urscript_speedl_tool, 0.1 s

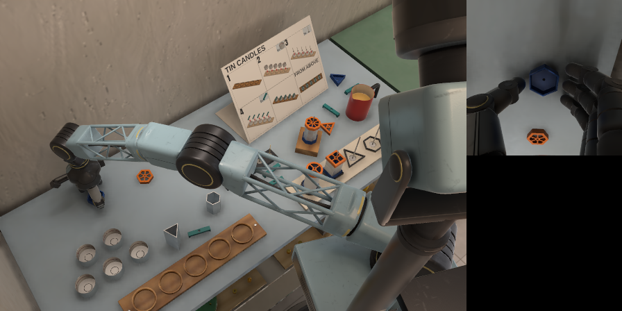R -450 1317 787, 1 100 0, -52 1 86, 62, tips 0 -44 176, 30 42 178, 0 41 178, -30 41 178. Base. Camera 1349, 0 81 58, 100 0 0

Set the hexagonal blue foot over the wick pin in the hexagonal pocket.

speedl(in_tool([0.001, -0.001, 0.008, 0.00, 0.00, 0.00]), a=5)
rq_move(156)
set_thumb([0.000, 0.000, 0.000])
set_index([0.000, 0.000, 0.000])
set_middle([0.000, 0.000, 0.000])
set_ring([0.000, 0.000, 0.000])
set_base([0.000, 0.000, 0.00])
